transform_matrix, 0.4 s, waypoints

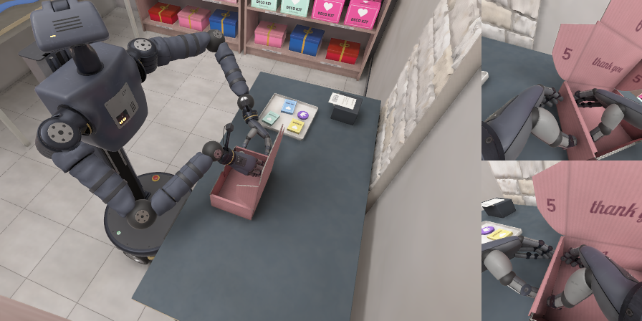R 558 121 43, 0 58 -81, 100 -5 -4, 80, tips 15 0 124, 21 95 125, 4 95 125, -13 95 122, -28 95 107. L 560 158 55, 0 -84 -54, -100 -3 4, 78, tips 15 0 125, 21 -92 126, 4 -94 125, -12 -94 121, -28 -96 107. Base. Camera 767 -560 987, -21 56 -80, 93 36 1
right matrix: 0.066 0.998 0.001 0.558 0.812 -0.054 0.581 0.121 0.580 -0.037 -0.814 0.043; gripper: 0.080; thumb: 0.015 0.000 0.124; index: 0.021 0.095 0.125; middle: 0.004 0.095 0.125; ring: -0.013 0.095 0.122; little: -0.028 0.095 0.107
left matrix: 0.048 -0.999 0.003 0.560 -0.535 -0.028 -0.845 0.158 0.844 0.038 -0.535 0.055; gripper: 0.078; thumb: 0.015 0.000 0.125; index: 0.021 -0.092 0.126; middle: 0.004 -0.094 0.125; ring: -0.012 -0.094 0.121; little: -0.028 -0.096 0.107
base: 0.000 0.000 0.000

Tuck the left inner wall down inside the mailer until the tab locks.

right matrix: 0.058 0.998 -0.004 0.556 0.808 -0.044 0.588 0.128 0.587 -0.037 -0.809 0.044; gripper: 0.065; thumb: 0.023 0.004 0.125; index: 0.025 0.093 0.125
left matrix: 0.045 -0.999 -0.005 0.558 -0.531 -0.020 -0.847 0.149 0.846 0.041 -0.531 0.055; gripper: 0.063; thumb: 0.023 -0.003 0.124; index: 0.023 -0.088 0.126; little: -0.027 -0.096 0.106
base: 0.011 0.000 0.001
